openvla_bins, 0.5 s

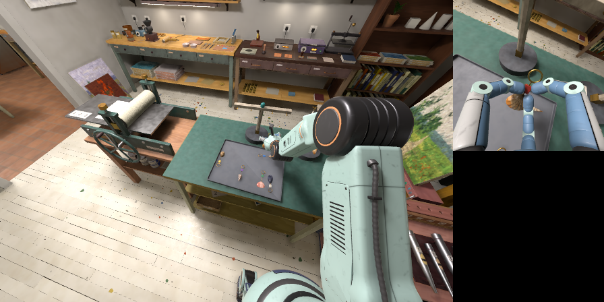R 240 -63 850, 6 -27 96, 96 29 2, 13, tips 0 -15 133, 12 7 133, -13 7 133. Base. Camera 767, 0 -64 -77

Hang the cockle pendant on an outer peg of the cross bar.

171 87 136 192 162 111 0 128 129 128 128 128 127 128 128 128 128 128 128
